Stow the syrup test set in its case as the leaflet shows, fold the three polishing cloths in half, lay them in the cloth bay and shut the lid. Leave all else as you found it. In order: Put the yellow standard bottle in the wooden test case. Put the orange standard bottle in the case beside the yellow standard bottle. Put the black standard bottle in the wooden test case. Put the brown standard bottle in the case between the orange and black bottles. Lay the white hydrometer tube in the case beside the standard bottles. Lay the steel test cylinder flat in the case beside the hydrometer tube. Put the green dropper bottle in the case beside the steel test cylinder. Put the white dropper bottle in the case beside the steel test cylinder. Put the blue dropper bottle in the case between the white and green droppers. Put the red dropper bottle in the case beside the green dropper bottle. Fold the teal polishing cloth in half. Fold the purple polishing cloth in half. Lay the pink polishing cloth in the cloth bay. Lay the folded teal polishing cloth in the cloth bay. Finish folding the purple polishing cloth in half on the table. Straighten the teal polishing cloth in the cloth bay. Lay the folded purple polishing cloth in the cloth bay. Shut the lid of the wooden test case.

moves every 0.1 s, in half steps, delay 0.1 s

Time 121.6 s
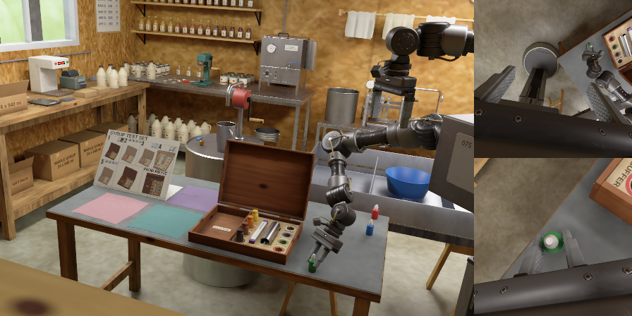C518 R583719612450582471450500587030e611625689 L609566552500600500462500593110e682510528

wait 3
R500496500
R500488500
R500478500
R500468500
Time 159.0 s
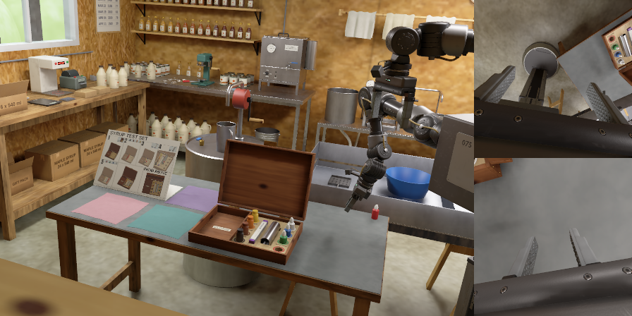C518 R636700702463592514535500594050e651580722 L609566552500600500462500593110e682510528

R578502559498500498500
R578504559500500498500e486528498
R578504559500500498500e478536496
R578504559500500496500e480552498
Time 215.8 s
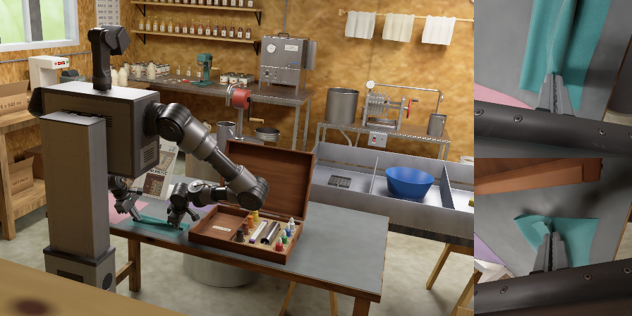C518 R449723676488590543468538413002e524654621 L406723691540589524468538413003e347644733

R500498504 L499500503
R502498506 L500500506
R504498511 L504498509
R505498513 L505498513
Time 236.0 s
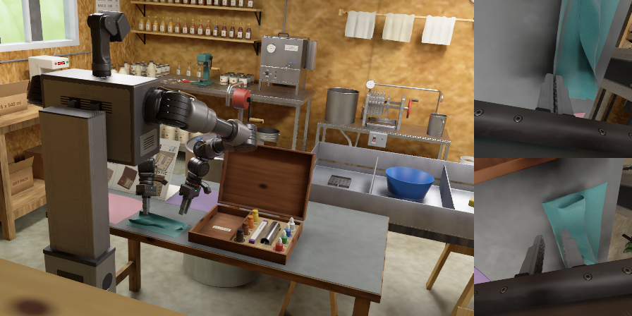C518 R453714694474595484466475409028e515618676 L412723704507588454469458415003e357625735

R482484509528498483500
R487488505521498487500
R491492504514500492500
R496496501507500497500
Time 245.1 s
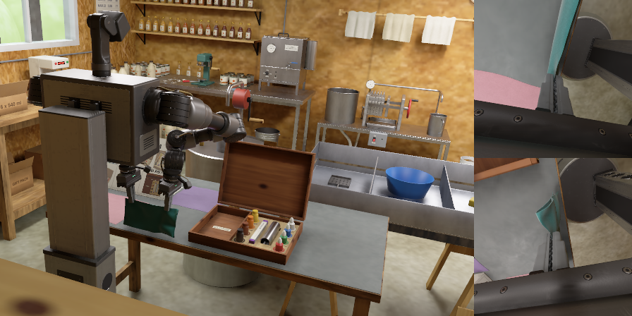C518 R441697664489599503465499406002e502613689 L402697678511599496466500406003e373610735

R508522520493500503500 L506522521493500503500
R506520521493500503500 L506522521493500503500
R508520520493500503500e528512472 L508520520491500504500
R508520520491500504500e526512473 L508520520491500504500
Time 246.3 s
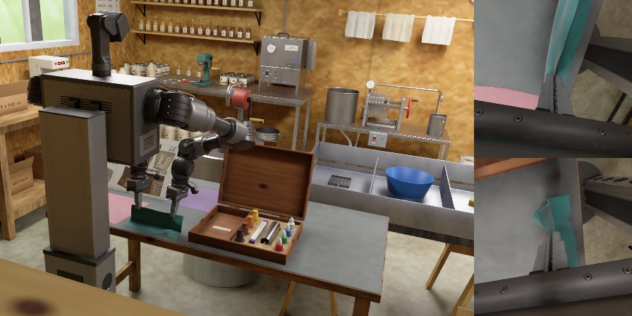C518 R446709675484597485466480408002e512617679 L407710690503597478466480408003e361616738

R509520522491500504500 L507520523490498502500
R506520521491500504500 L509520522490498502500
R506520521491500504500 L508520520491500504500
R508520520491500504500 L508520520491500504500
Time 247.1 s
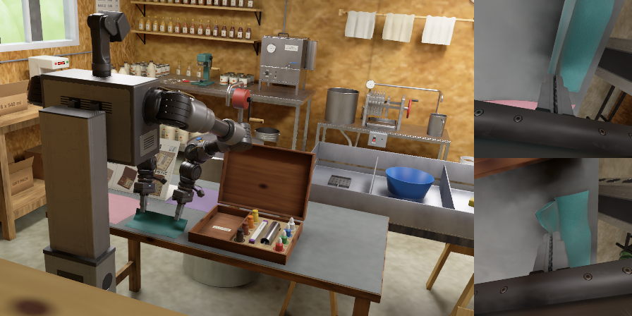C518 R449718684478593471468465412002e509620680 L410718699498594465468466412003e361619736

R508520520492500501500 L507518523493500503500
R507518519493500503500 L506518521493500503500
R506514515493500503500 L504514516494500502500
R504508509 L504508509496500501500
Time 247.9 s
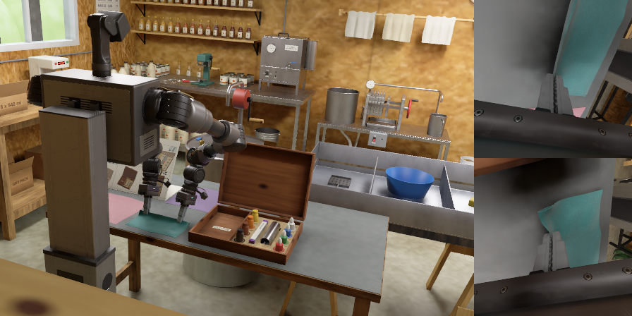C518 R451723689476590464469458415002e504622683 L412723704496591458469459415003e366621733

L500500500498500501500
hold
L500500500
hold
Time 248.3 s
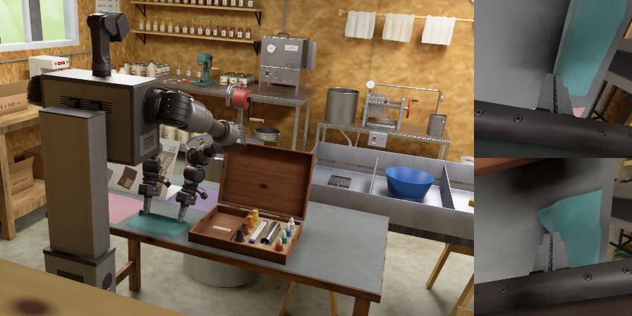C518 R451723690476590464469458415002e504622683 L412723704496590457469458415003e366621733

R500498500500500500520 L500500500500500500520
R501498504 L501498502
R502496506 L501496504
R502494506 L502494506
R501494504 L502494506
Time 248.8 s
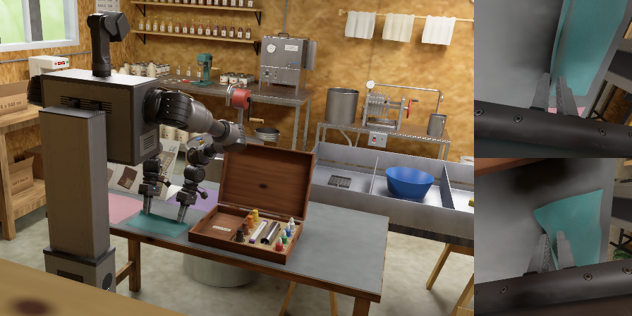C518 R451722690476590464469458415020e504622683 L412722705496590457469458415019e367621733

R501494504 L501494504
R501494504 L501494504
R502494506 L502494506
R503490507 L503490507
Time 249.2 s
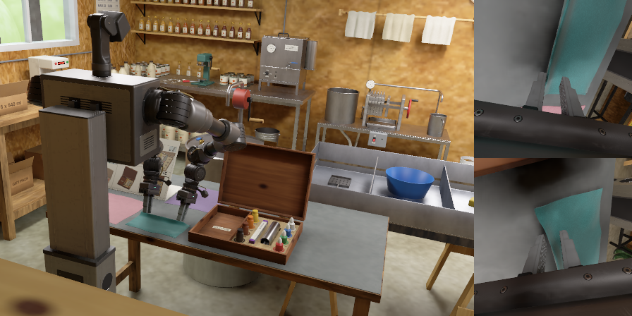C518 R451721691476590464469458415022e504621684 L412721705496590457469458415023e367620733

R503484512 L504484511
R505478519502500499504 L502478516502500499504e498476512
R507476528506500498500 L495474521507500497500
R509476539513500495509 L486474525512500493505
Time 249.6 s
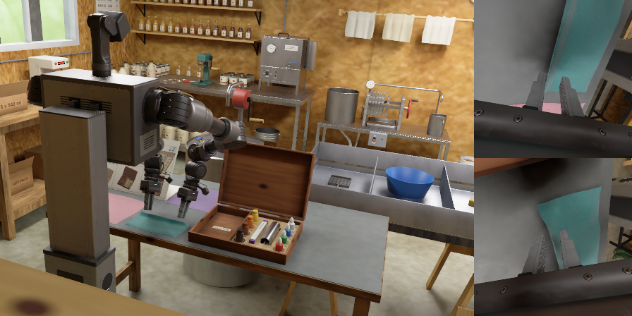C518 R452718693476590465469458415022e504619685 L413718708496590458469458415026e367618735

R509480555520500492500e504470511 L474476527519500488500
R511480567528500489506 L463476532526498485506
R509482572532500488500 L457474534530498484500
R512482573531500486506 L457474534530498484506
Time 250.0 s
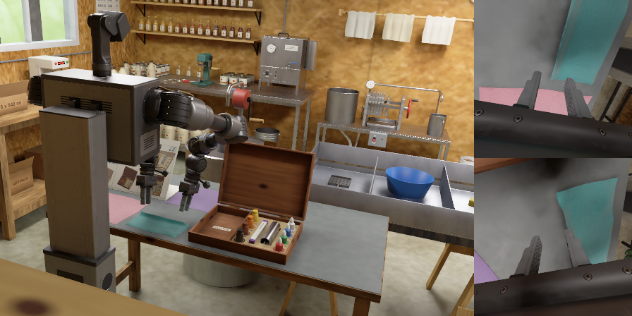C518 R454714703481595476467471410037e505613687 L409714713502595469467472410037e357612741

R512482573531500486500 L459474533528500485500
R513486570528500489503 L464476529526500485503
R509496565520500492500 L471480524519500488500
R507506562513500495500 L477486518512500493500
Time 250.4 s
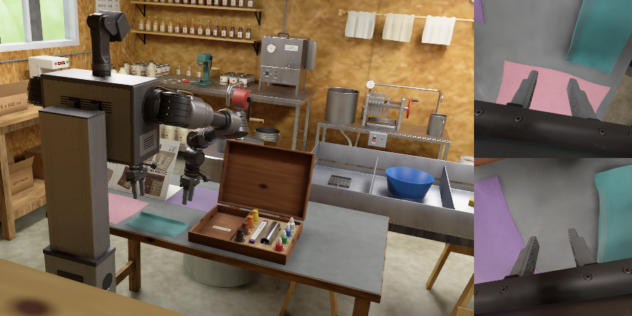C518 R457711718490599497465493406046e505610689 L401708720513599489465494406046e342608746

R506514558507500495500 L482492516
R506518554 L487494511502500499500
R505520552 L491494510
R505520552e457504521 L493494509e493488505
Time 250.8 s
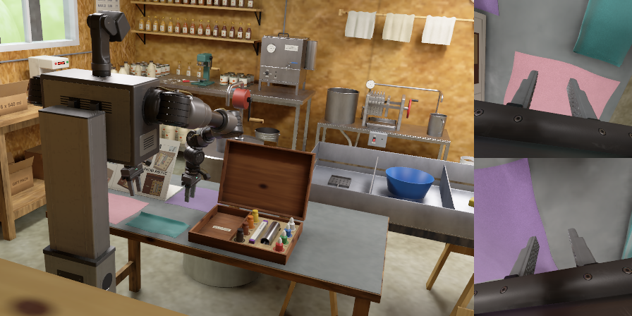C518 R458713730493600502465500406046e499610692 L397706723516599495465501406046e336606747

R505522552 L493494509e493486505
R503520546 L490494508
R503520535499500498500 L492496507
R502516523 L495496504
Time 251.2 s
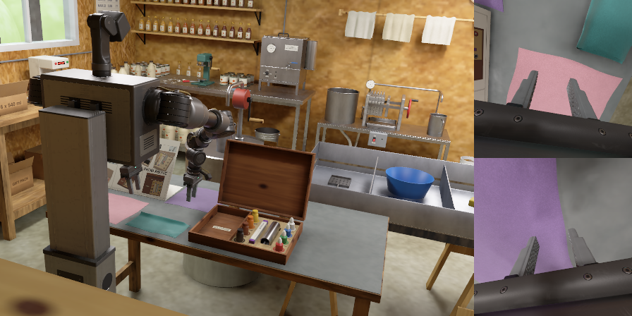C518 R459717740493600502465500406046e490612696 L395705725516598495465501406046e335604748

R501514513
R501514504
R501514502
R500514500
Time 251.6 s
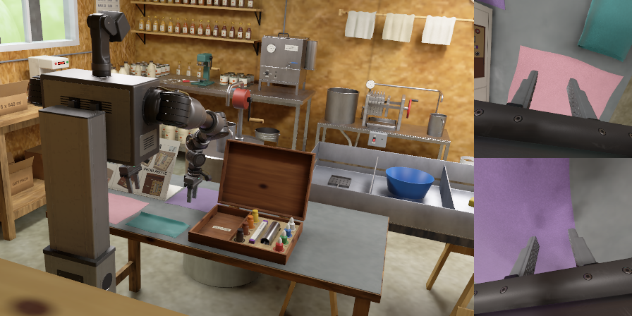C518 R459720743494600502465499406046e485614697 L395704726516599495465501406046e334604748

R500514500
R499514498
R500514500
R500514500 L500500500
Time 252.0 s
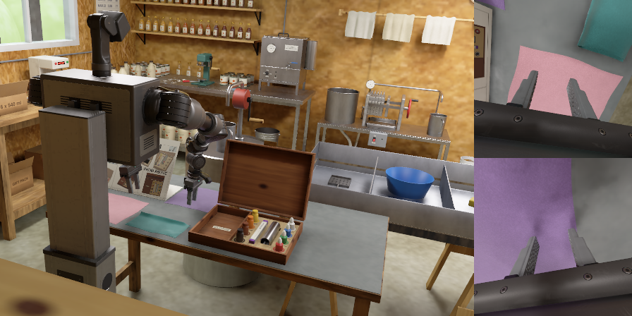C518 R459723743494600502465500406046e484617697 L395705725516599495465500406046e334604748

R500514500
R500510500
R500508500
hold
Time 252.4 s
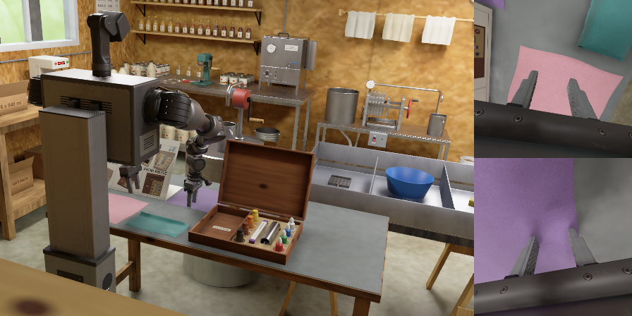C518 R459726743494600502465499406046e482619697 L395705726516599495465500406046e334604748

hold
hold
R500504500500500500494
hold
hold
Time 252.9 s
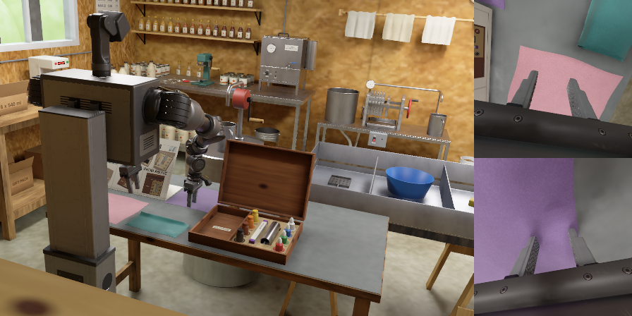C518 R459726743494600502465499406046e481619697 L395705725516599495465501406046e334604748

hold
R500504500500500500495
hold
hold
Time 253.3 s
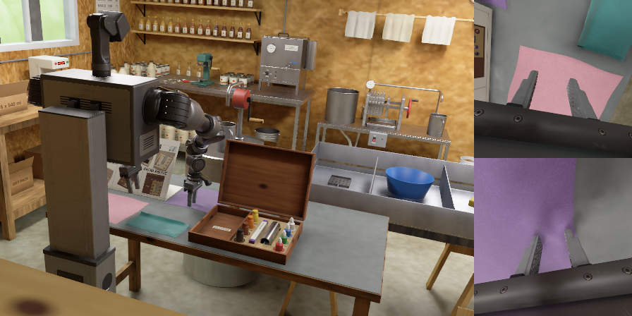C518 R459726743494600502465499406036e481619697 L395705725516599495465501406046e334604748

R500504500502500499494
hold
hold
hold
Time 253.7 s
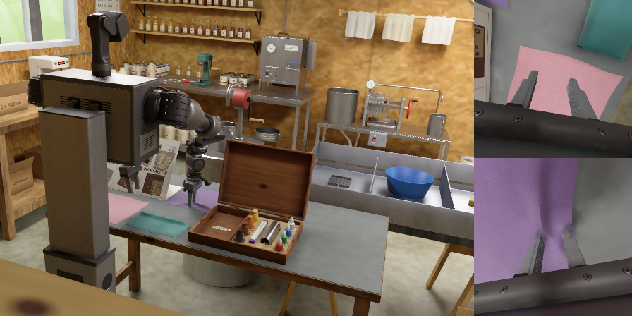C518 R459726743494600502465500406030e481619697 L395705725516599495465501406046e334604748

R502504499501500502495
hold
hold
hold
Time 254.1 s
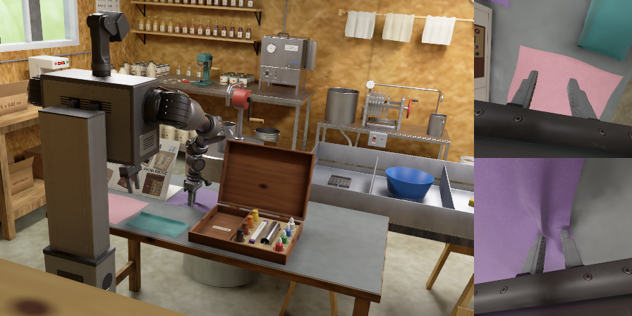C518 R459726743493600502465500406025e482619697 L395705725516599495465501406046e334604748

R500504500500500500495
hold
hold
hold
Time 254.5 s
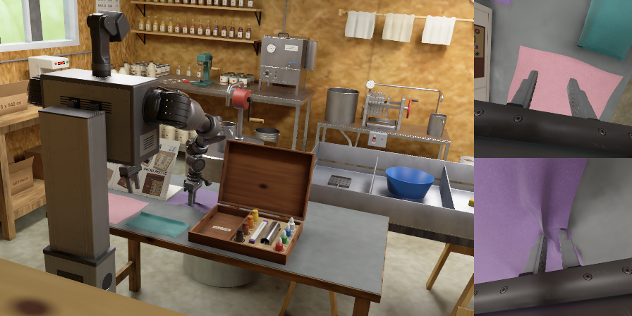C518 R459726743493600502466500406021e482619697 L395704725516599495465501406046e334604748

R500504500500500500495
hold
hold
hold
R503504501500500500494
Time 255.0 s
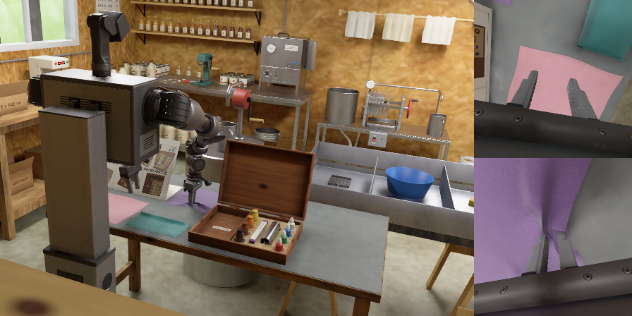C518 R459726743493600502466499406016e482619697 L395705725516599495465501406046e334604748

hold
hold
R500504500
R500504500502502499496
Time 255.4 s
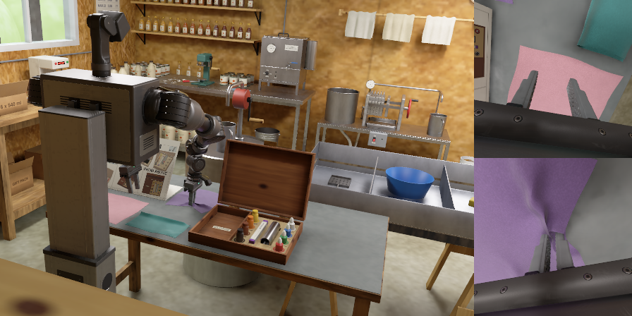C518 R459726743493600502466499406010e481619697 L395705725516599495465501406046e334604748

hold
R503504501500500500497
hold
hold
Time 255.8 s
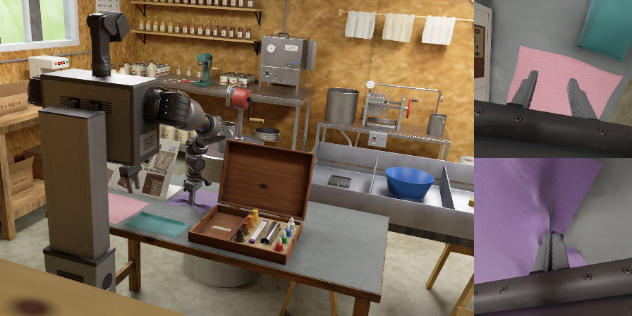C518 R459726743494600502465500406002e482619697 L395704725516599495465501406046e334604748

hold
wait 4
R499504498
R499502496
R494498491
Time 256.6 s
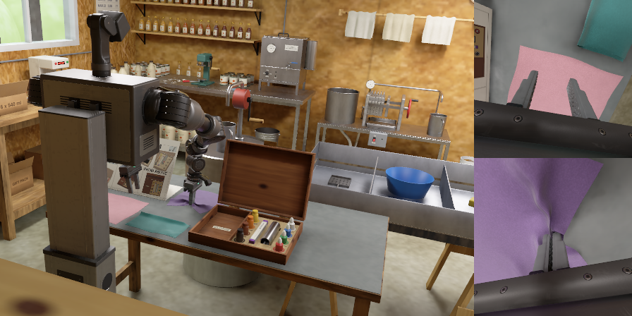C518 R459726743494600502466500406002e482619697 L395704725516599495465501406046e334604748

R488494485
R484492481
R482492475
R481496469
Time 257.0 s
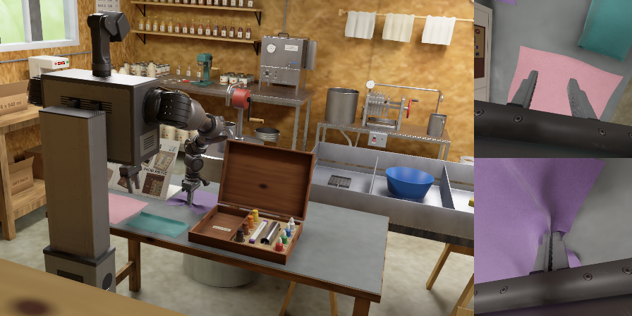C518 R456725740494600502465500406002e484618696 L395705726516599494465500406046e334604748

R480498465
R479500463
R479500463
R479500463
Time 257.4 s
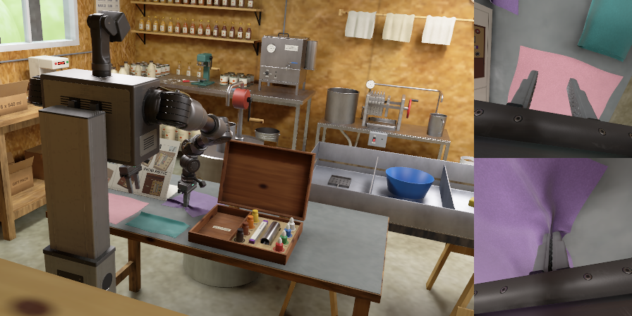C518 R452725733494600502465500406002e488618694 L395705726516599494465500406046e334604748

R479498463e511500496
R479498463e509498496
R477500464
R479502463
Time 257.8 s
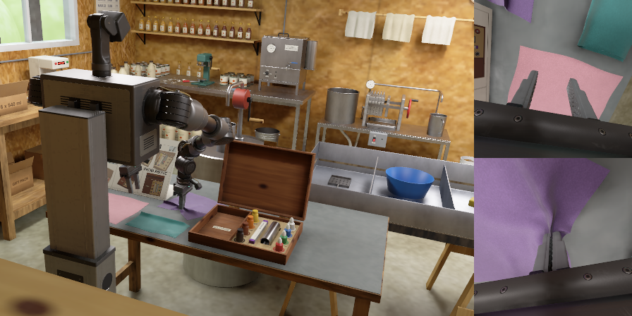C518 R448724726494600502465500406002e491618693 L395705726516599494465500406046e334604748

R479500463
R482500466
R484500470
R487500477
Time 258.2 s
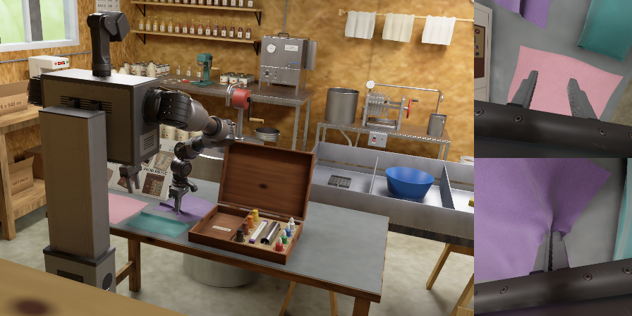C518 R444724719494600502465500406002e492620692 L395705726516599494465500406046e334604748

R492500486
hold
R499500498
hold
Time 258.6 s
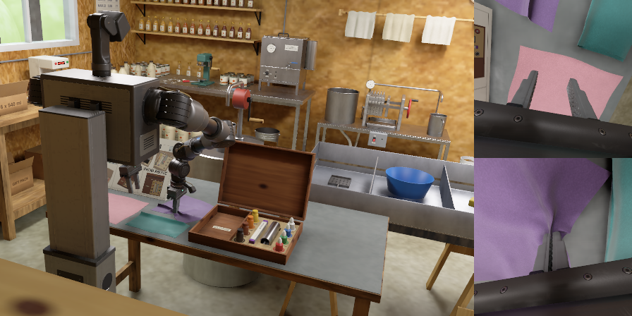C518 R443725717494600502465500406002e492621691 L395705726516599494465500406046e334604748

hold
R498498501500500500522
hold
hold
R499498498
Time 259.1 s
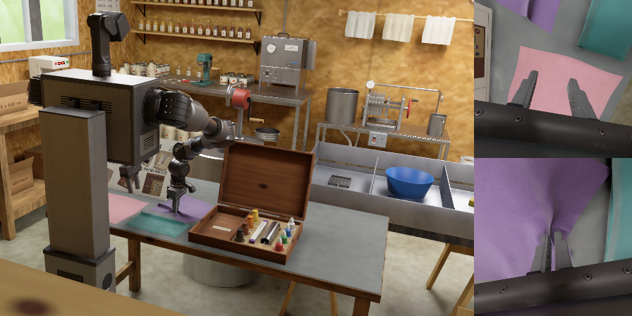C518 R443724717494600502465500406015e492621691 L395705726516599495465500406046e334604748

R500496500
R500496500
R502494499 L503500501
R504492499500500500503 L505502502
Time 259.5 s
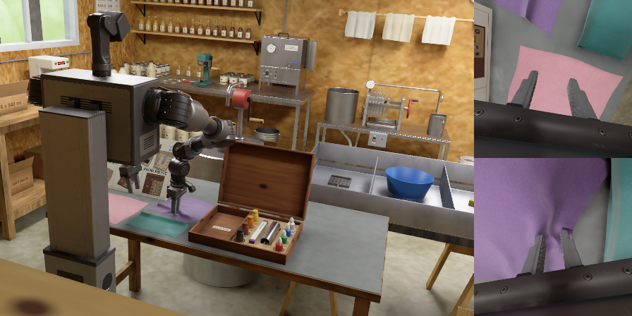C518 R443724717494600502465500406024e492620691 L395705726516599495465500406046e334604748

R506484500 L513502506
R509478501500500500507 L520504507
R513472499 L526504511
R519472499500502500500 L530506512500502500500
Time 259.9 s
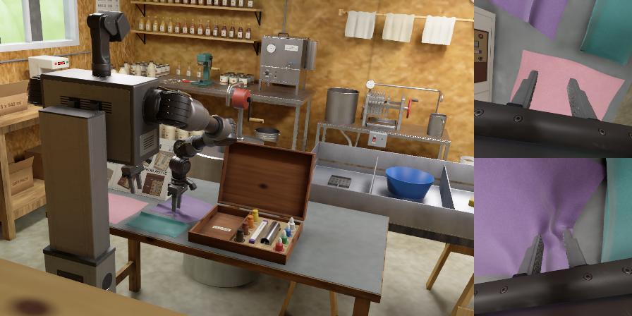C518 R444720717494600502465500406031e494619691 L398705727516599494465500406046e336604747

R521476498500504500500 L536508516500504500500
R525484499500506500504 L541510516500506500500
R530492499501510502500 L547512516501508502500
R534498499501512502500e527492487 L552514516503510501500
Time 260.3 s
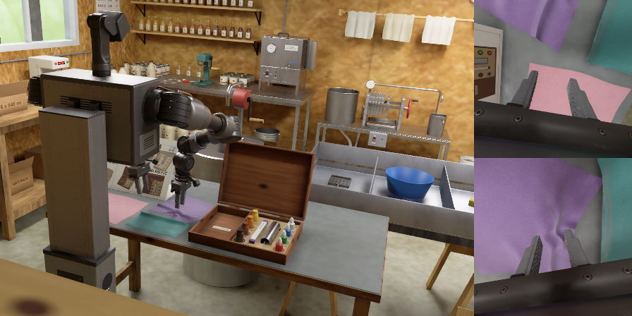C518 R449716716494600502463500407035e499615690 L405707730516599494463500407046e342605747

R535502497501512502500 L553516516503512501500
R535502497501510502504 L552516516500512500500
R535502497501512502500 L552516516501512502500
R534500499500512500500 L552514516501512502500
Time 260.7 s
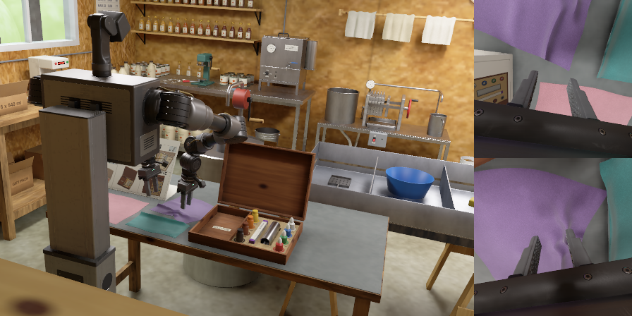C518 R456716716492600504455500411039e505614687 L415710733514599493455500411046e353607744

R534500499500512500500 L552514516503512501500
R536500499501512502505 L552514518502512499500
R536502499501512502500 L552516518501510502500
R534502499501512502500 L552516516501510502500
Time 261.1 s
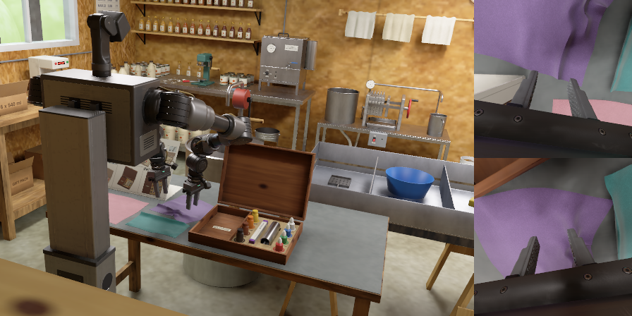C518 R462716716492600504449500414044e510614683 L424713736513599493449500414046e365609739

R530502499502510499500 L546514514503510501500
R527500498502508499500 L539512512502510499500
R519500499500506500500 L530508510
R513500499 L518504508500504500500
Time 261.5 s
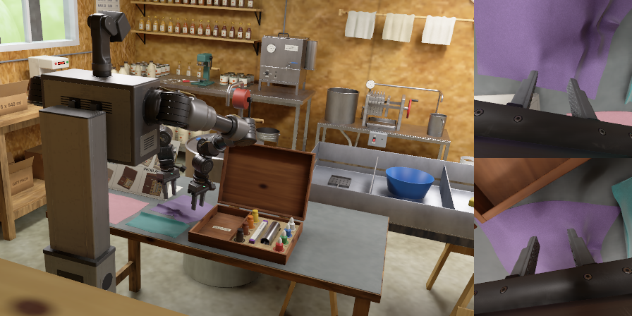C518 R469717716492600506442500418044e514614680 L435716739512599492442500418046e377611732

R506500500500502500500 L510502503
L503500501
hold
hold
